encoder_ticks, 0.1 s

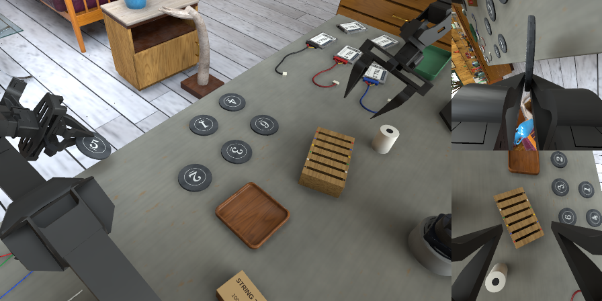R joints 60 0 109 12 39 138, 266 -68 159, 16 53 -83, 98 2 20, 66. L joints -6 58 38 53 95 -26, 627 368 80, -7 -80 -59, 29 55 -78, 4. Camera 102 503 562, 46 -49 -74, -69 -72 5
2725,2045,3293,2184,2488,3616,66,1979,2712,2483,2646,3128,1751,4

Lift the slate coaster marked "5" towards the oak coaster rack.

2725,2045,3293,2184,2488,3616,66,1979,2704,2497,2644,3127,1751,0
